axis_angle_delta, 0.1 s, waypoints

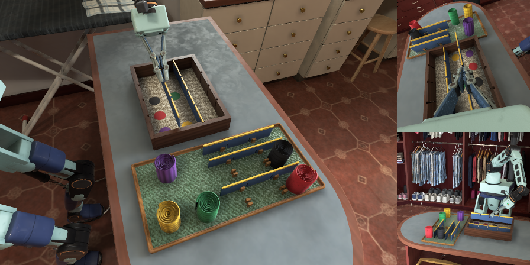R 521 157 117, 10 -68 -72, -99 -15 0, 2. Base. Camera 507 -398 567, 14 58 -80, 98 -19 3

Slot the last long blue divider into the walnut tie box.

position: 0.0 0.0 -0.6; rotation: 0.03 0.12 0.99 1.1; gripper: 0.0
base: 0.0 0.0 0.0
